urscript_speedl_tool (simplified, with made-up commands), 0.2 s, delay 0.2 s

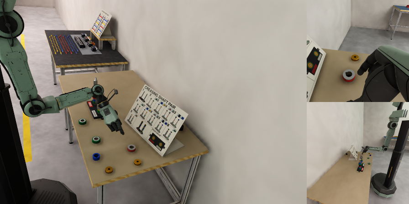R -89 838 1071, 48 86 15, 29 1 -96, 46, tips 20 11 149, 20 100 150, 8 52 90, -14 49 79. Base. Camera 947, 7 51 86, 99 -13 0

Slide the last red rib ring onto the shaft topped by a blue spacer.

speedl(in_tool([0.022, 0.095, 0.083, -0.52, 0.02, 0.85]), a=5)
rq_move(153)
set_thumb([0.000, 0.000, 0.000])
set_index([0.000, 0.000, 0.000])
set_middle([0.000, 0.000, 0.000])
set_ring([0.000, 0.000, 0.000])
set_base([0.000, 0.000, 0.00])
